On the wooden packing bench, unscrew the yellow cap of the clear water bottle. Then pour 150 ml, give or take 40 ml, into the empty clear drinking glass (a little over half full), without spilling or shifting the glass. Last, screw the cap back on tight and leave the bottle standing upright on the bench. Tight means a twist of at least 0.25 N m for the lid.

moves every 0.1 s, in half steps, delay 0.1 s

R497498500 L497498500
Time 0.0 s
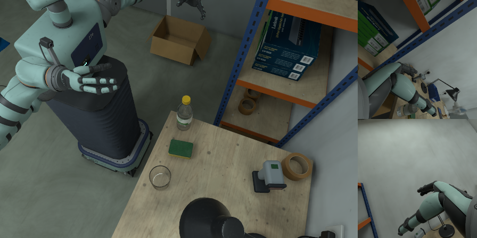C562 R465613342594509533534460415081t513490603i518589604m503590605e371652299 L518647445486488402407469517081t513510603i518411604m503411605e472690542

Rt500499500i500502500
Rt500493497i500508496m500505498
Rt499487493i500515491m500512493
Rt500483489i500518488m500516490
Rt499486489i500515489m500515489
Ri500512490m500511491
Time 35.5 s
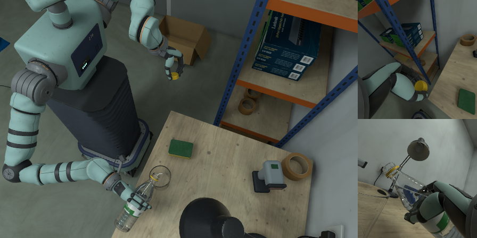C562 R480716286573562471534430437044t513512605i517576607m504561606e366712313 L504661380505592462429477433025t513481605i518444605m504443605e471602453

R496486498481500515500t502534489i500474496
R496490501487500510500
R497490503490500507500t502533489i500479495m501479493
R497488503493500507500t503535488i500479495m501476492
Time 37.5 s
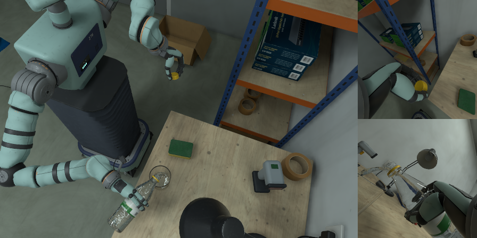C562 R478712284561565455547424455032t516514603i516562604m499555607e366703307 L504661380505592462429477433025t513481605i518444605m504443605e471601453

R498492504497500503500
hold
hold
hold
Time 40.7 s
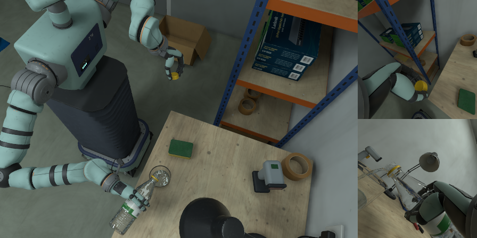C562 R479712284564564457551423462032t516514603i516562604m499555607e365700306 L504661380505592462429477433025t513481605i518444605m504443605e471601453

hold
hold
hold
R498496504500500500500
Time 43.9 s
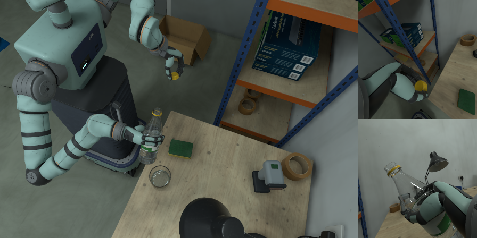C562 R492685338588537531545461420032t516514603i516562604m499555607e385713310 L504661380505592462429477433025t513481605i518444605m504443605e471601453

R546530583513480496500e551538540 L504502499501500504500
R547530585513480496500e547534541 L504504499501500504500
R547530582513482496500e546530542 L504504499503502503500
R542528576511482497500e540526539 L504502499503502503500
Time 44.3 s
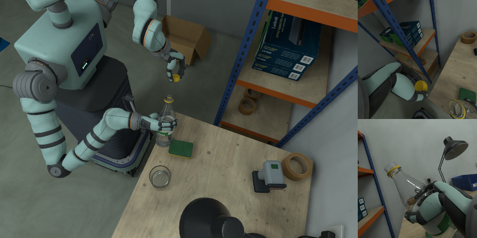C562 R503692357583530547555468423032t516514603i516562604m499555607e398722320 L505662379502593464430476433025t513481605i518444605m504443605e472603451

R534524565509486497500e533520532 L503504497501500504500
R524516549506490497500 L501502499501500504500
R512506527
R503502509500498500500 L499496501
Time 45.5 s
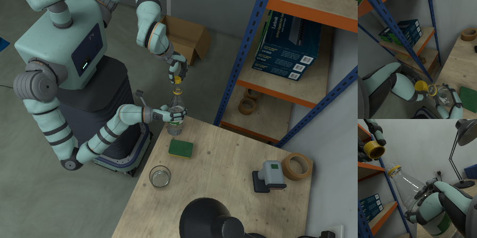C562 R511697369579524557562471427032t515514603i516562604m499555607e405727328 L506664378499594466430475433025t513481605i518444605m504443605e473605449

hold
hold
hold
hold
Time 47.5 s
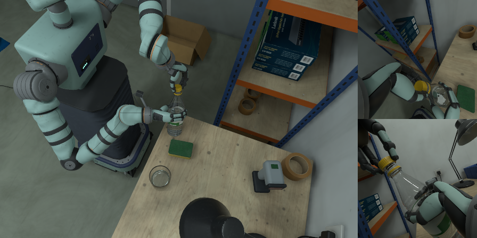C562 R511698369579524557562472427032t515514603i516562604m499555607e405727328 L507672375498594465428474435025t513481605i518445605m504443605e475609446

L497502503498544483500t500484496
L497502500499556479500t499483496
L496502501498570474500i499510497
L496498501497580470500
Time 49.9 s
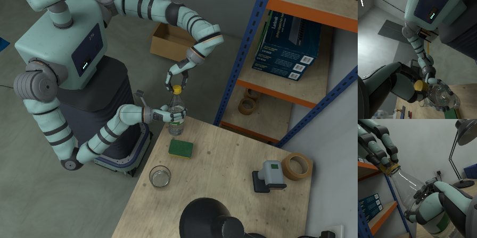C562 R511698369579525557562472427031t517514603i519562604m507555607e405727328 L506673375498593464596512526024t512480604i519444605m503442605e505661458

hold
Lt501489497
Rt505539487m502479491 Lt502486497
Lt502484496i499510497m500505498
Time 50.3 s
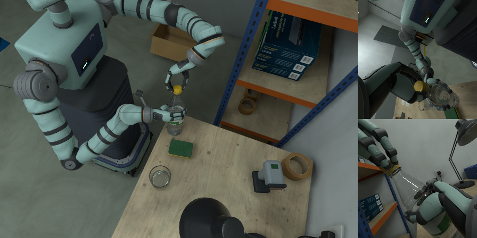C562 R511697370579524557562471427031t516514603i517562604m501554607e405727328 L506673376498593464597511522025t512481604i519445605m503443605e504660455

Lt502483496
L496498501
Li499510497
Lt503482496
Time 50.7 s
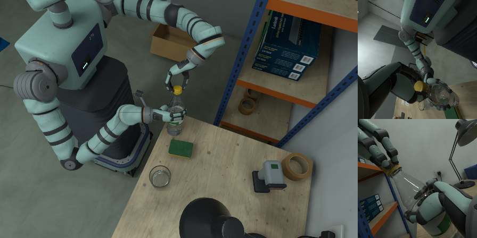C562 R511697369579524557562471427031t516514603i517562604m500554607e405727328 L506673375498593464597511522024t512481604i518445605m503443605e504660455

L497498503500502500500m501504499
hold
Lt502483496
Lt502484496i499509497
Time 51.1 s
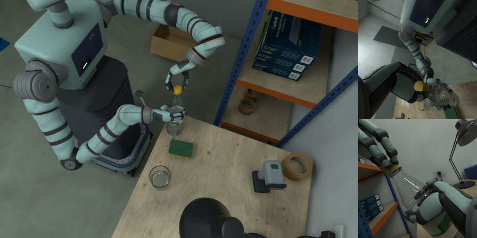C562 R511697369579524557562471427031t516514603i517562604m500554607e405727328 L506673375498593464597511521024t512481605i518445605m503443605e504660455

Lt502485496
Lt502486497i499508498m500503499
hold
Lt503484496i499509497m500504499
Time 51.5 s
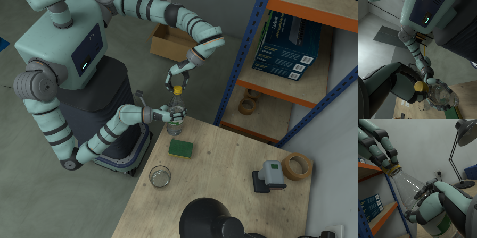C562 R511697369579524557562471427031t516514603i517562604m500554607e405727328 L506673375498593464597511521025t512481605i518445605m503443605e504660455

hold
hold
hold
hold
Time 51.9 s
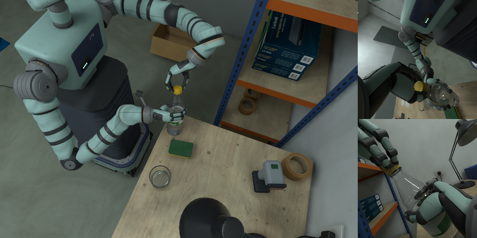C562 R511697369579524557562471427031t517514603i517562604m500554607e405727328 L506673375498593464597511521024t512481605i517445605m503443605e504660455

hold
Lt503483496
hold
Lt502485497i500508498
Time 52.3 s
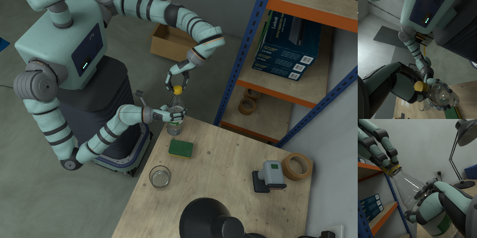C562 R511697369579524557562471427031t517514603i517562604m500554607e405727328 L506673375498593464597510521024t512481605i517445605m503443605e504660455

Lt501494499i500503499m500501500
Lt500501500i500499500m500499500
Lt500501500
Lt500501500i500498500m500498500
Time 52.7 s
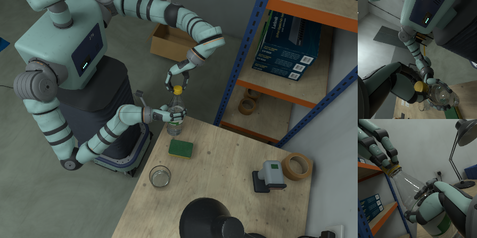C562 R511697369579524557562471427031t517514603i517562604m500554607e405727328 L506673375498593464597511521027t512483605i518445605m503443605e504660455

Lt501501500i500497500m500497500
Lt501503500i500494500m500495500
Lt501505500i500492501m500493500
hold
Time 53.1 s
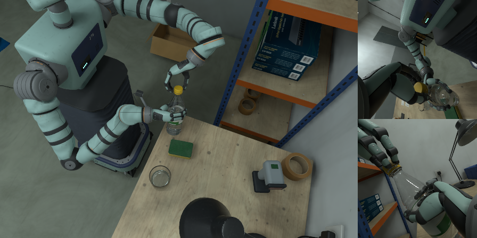C562 R511697369579524557562471427031t518514603i516562604m500553607e405727328 L506673375498593464597511521034t512486605i518440605m503439605e504660455

Rt502539486m504481492 Lt501501500i500496500
hold
Lt500498500
L497498503500498500500
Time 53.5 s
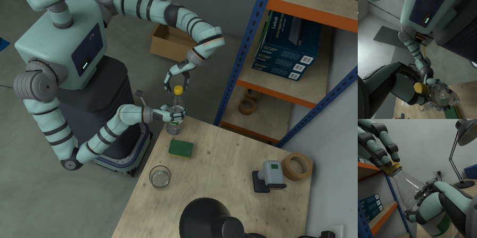C562 R511697369579524557562471427031t518515603i516562604m501553607e405727328 L506673375498593464597511521041t513488605i518435605m503434605e504660455

L497498503501488504500
L497496503501474510500e505522517
L498496504501448518500
L498498504501422530500
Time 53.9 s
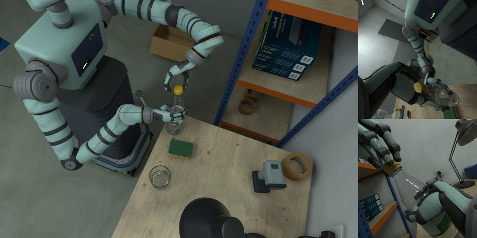C562 R511697369579524557562471427031t518515603i516562604m501553607e405727328 L506673375498594465592516536040t513487605i518435605m503434605e504662457

Rt501538487 L498496504500412535500
L498496504500410535500
L497496503499410534500
L497496503499410534500
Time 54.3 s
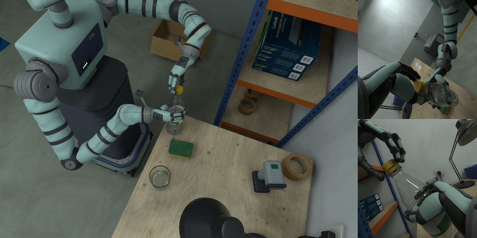C562 R511697370578524557562471427031t518514603i516562604m501554607e405727328 L506673376498594465543532584040t513487605i518435605m503434605e508668473

L497498503500410535500
L496496501500410535500
L496496501499420531500
L497496503499434525500
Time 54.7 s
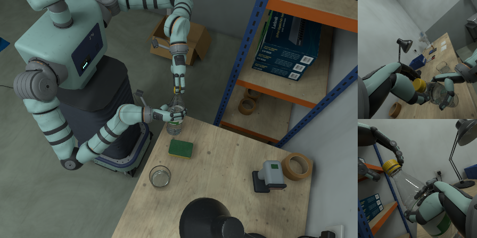C562 R511697370579524557562471427031t517514603i516562604m501554607e405727328 L506673376497593464472533590040t513487605i518435605m503434605e508660483

L499496501500458514500m501501500
hold
hold
L497496503500500500500
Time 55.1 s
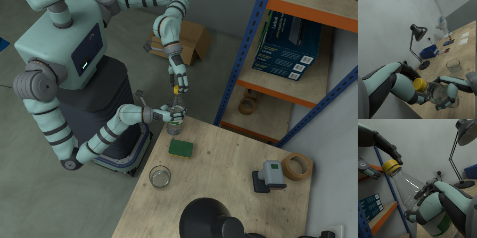C562 R511697370579525557562471427031t517514603i517562604m501554607e405727328 L506673375498593463447530580040t513487605i518435605m504434605e508654482

L497496503
hold
Li500499501
Lm499501500
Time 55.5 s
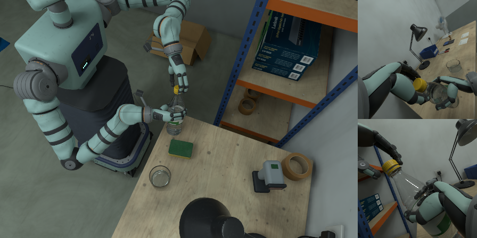C562 R511697370579525557562471427031t517514603i517562604m501554607e405727328 L506673376497593463447530580040t513487605i518435605m504434605e508654482

L497498500
Li500501500
hold
hold
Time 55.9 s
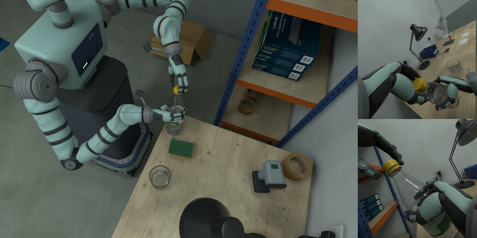C562 R511697370579524557562471427031t517514603i517562604m501554607e405727328 L506673375497593464447530580040t513487605i518434606m503434605e508654482

Lm501500500
hold
hold
L499492501501500501500t500497500i500504500m500503500
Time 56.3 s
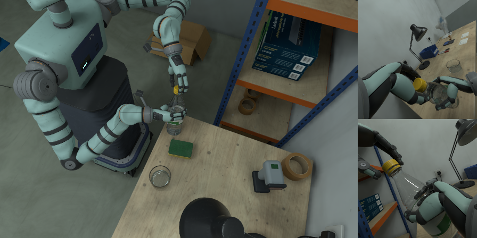C562 R511697370579524557562471427031t517514603i517562604m501554607e405727328 L506673375497593463447530580040t513487605i518434606m504434605e508654482

L500488500503500500500t500495500i500506500m500505500
Lt500495500i500507500m500505500
Rt501538487 Lt500495500i500507500m500506500
Lt500495500i500502500m500500499
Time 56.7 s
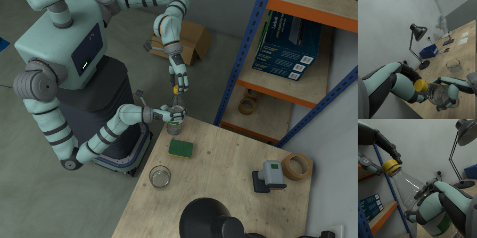C562 R511697370579524557562471427031t517514603i517562604m501554607e405727328 L506672375497594465447529580031t513483605i518439606m504438606e507653481

Lt500499499i500504499m500501499
Lt500493498i500507498m500503499
Lt501488497i499512497m500505499
Lt501487497i499512497m500505499
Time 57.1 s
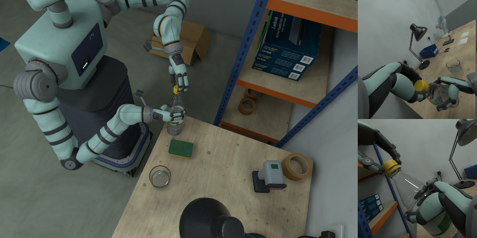C562 R511697370579525557562471427031t516514603i517562604m501554607e405727328 L506672375497594465447529580026t513480604i518442606m504440605e507653481

L499498501499504499500t501483495i499514496m500506498
L499498501499520493500t502481494i499515495m500507498
L497496503499540484500
L497496503498558477500t501480494i499515495
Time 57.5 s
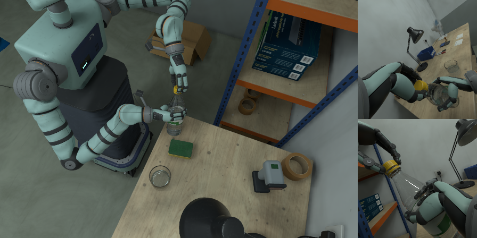C562 R511697370579525557562471427031t516514603i517562604m501554607e405727328 L506672375497594465458531585024t513478604i517443605m503441605e508655482

L498498504499570473500t501478493i500516495m501507498
L500498503498576472500t501478492e502548482
L499496501496576473500t500480493i500515495
L497496500498576472500t500482494i499513496m500506498
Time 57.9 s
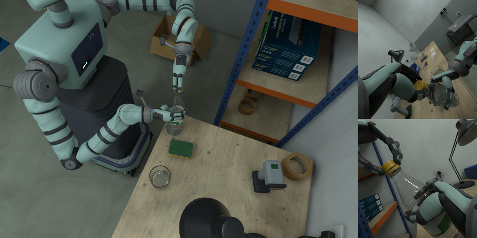C562 R511697370579525557562471427031t516514603i517562604m501554607e405727328 L506672375498594465513535593023t514478604i518444605m503441605e508662481

L497498500497576470500t500484495i499512496
L496496501496570473500t500485495m500505498
L496496501499564476500t498486496i499511497
L496496501499556479500t496486496m501504499
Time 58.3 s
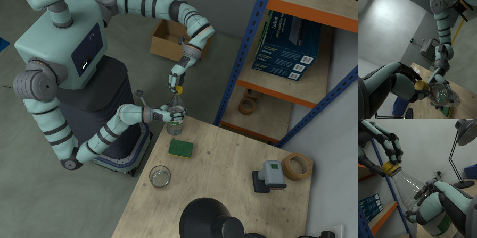C562 R511697369579524557562471427031t516514603i517562604m501554607e405727328 L506672375498593464566528569024t516479604i518443605m503442604e507667471

L496496501499548482500t495484495i499512497
L496496501500528489500t495483495m501504499
Li500509497
L497496503500502497500t495485495m500505498
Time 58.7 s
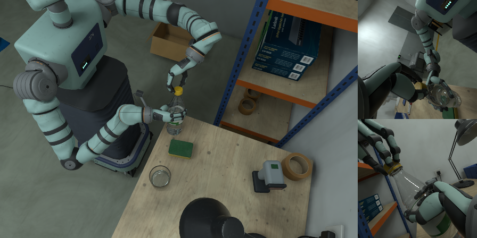C562 R511697369579524557562472426031t518514603i516562604m501554607e405727328 L506672375497593464585521547020t516477604i517447605m503442605e506664462

Lt494487496i500507497
L499496501t494488496i500506498
Lt494489497i500505499
hold
